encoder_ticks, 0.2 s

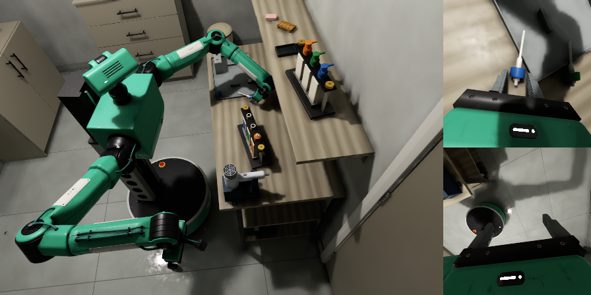R joints 18 116 -8 105 117 -95 10, 403 -565 331, 0 0 -100, 0 -100 0, 110. L joints 92 44 -114 79 -86 102 11, 579 406 22, -44 33 -83, 42 90 14, 43. Torso joints 530. Base. Camera 650 -773 1250, -15 55 -82, 99 11 -10
2258,3367,1960,3241,3380,968,2162,110,3093,2546,755,2949,1070,3208,2178,43,530,0,0,2048

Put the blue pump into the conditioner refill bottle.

2258,3367,1960,3241,3380,968,2162,110,3093,2546,755,2950,1071,3209,2179,37,530,0,0,2048
